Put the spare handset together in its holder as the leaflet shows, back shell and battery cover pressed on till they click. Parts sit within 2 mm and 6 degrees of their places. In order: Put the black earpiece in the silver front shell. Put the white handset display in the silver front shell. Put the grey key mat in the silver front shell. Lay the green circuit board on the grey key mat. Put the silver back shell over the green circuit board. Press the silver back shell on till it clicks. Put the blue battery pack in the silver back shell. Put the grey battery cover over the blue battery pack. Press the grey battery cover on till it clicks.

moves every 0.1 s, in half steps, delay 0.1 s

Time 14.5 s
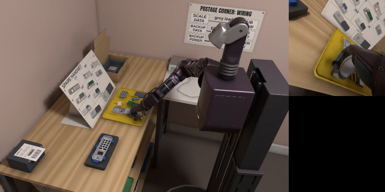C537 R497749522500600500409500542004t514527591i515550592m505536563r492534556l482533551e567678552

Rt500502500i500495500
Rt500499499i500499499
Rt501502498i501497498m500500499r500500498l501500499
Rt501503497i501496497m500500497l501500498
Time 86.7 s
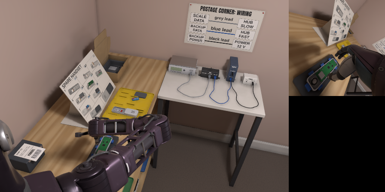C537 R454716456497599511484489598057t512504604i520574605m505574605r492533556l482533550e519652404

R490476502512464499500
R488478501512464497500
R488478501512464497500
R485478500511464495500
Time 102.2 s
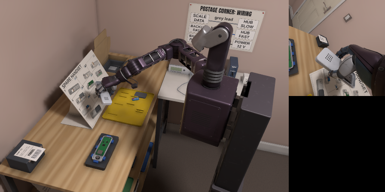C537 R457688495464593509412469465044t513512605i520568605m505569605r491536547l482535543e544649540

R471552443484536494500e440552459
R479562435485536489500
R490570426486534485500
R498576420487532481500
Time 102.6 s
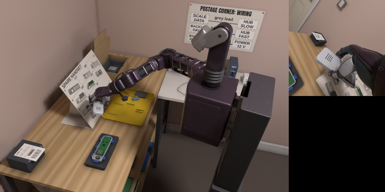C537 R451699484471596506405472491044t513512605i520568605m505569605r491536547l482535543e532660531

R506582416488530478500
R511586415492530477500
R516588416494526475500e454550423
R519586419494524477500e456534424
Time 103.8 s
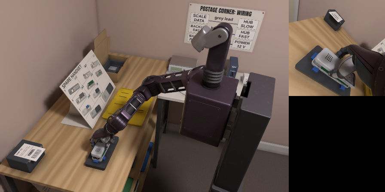C537 R456734456500600500403500526044t513512605i520568605m505569605r491536547l482535543e517677505

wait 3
R501508496502500500500
R501516496506498500500
R501522496
R501520498
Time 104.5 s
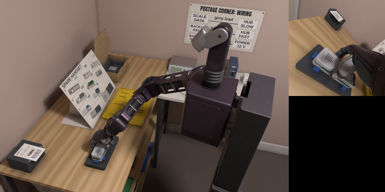C537 R456737456500600503403499525044t513512605i520568605m505569605r491536547l482535543e517678504

R501518498
R501512498
hold
hold
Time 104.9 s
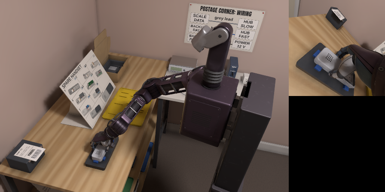C537 R456739456500600503403499525044t512512604i520568605m505569605r491536547l482535543e518680503

hold
R500502498t501515498i499493500m500493499
R500498498t501500500i500500501m500499500
R500492498498500499500t500498500i500502500m500502500
R500486500t500496500i500504500m500504500
R500474500496500501500t500491500i500509500m500509500r500500501l500500501e497484513
R504468499496500501500i500507500m500507500r500497503l501497503
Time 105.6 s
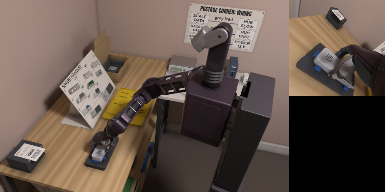C537 R456737456500600501403500525055t512506605i520574606m505574605r491536547l482535543e517678504

R517474496t500496500i500502500m500502500r500498505l500499504
R532486494r500499503l501498503
R540496494t500501500r500500502l500500504
R540502494r500500502e505496513
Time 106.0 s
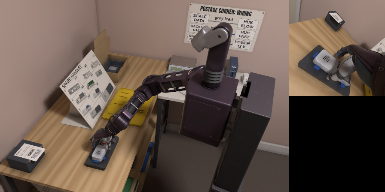C537 R461733455500600500403500525061t512502605i520576606m505576605r491534551l482533547e519678507

R530508495l500500503e498488509
R517510496r500500502e495488503
R507510496r500500502
R503508495
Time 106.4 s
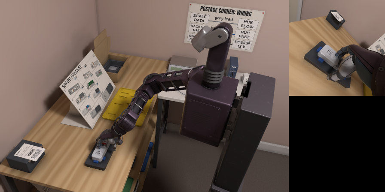C537 R465735455500600500403500525061t512502605i520576606m505576605r491534554l482533550e519676508

Rr500500502
Rr500500501
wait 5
R500510498
R500514498
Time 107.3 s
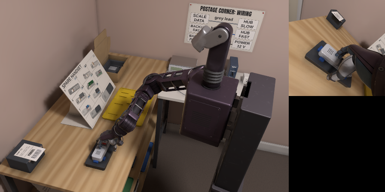C537 R465735454499600500403499525061t512502605i520576606m505575605r491533555l482533550e518676508

R501520498
R501524498
R502524500
R502524500i500500499
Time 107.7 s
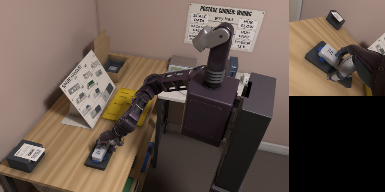C537 R465736454497600500403497525061t512502605i520576606m505575604r491533555l482533550e519677508

hold
hold
R502512500m501501502
R502504500i500499501m501501503
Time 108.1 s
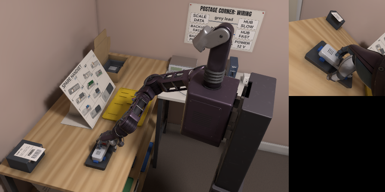C537 R465736454497600501403497525061t512502605i520576604m505575604r491533555l482533550e519677508

R500500500i500499501
R500498498
hold
hold
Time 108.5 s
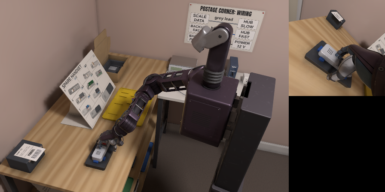C537 R465735454499600500403499525060t512502605i520575605m505575606r491533555l482533550e519677508

hold
hold
Rm501501500
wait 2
R500496498m500501500e494488501
R500488498e489476505
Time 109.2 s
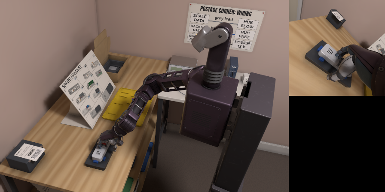C537 R465735455500600500403500525061t512502605i520575605m506576606r491533555l482533550e518676508

R500476498m500501499e483464506
R501468498m500500499e481456507
R501470498e483458504
R500476498e486466502
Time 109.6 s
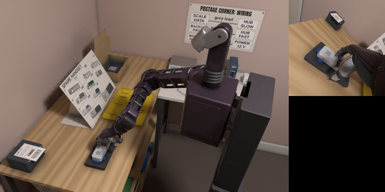C537 R465729454500600500403500524061t512502605i520575605m506576605r491533555l482533550e515669509

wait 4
R501498498
hold
hold
hold
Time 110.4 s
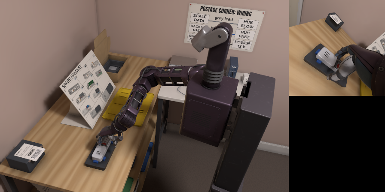C537 R465728454500600500403500525061t512502605i520575605m506576605r491533555l482533550e514666509

Ri500501500m500499500
Rt500497500i498504500m499490499
Rt500493500i496509500m498473486
Rt500489499i494511499m499464467
Rt501490498i495509498m501473462
hold
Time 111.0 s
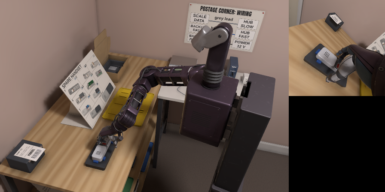C537 R465728454500600500403500525058t512494604i515587605m504542582r491533555l482533550e514666509

Rt500497499
Rm500500496
Rm500500498
R500498500t500505501i499495500
R501490506500500506500t500511499i499489495e498482509
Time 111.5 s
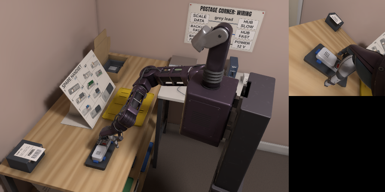C537 R465728454500600500403500525060t512489603i513587605m505537563r491533555l482533550e514666509

R502480514499498513500t501515493i500488491e501470518
R505478528502496522500t500512491i501491488e513474534
R507482544501494529500t500504495i501499494e530492546
R509488560503494534500t499503498i500499500e548504560
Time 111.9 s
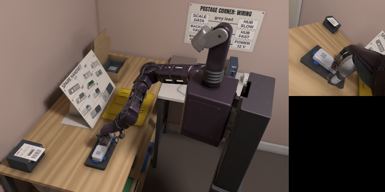C537 R465725460487599500403487522036t513506596i513572595m505537563r491533555l482533550e517662515

R510492574505492536500t500510498i500491499m500500498r500501498l501500499e565514568
R514494589508490533500t500503499i500497499m500500499r500501500l501500500e576508573
R517496601511488526500t501508499i501492498m500500498r500500499l500500499e583496574
R520498611513488517500t501512498i502489497m500500497r500500498l500500498e584480570
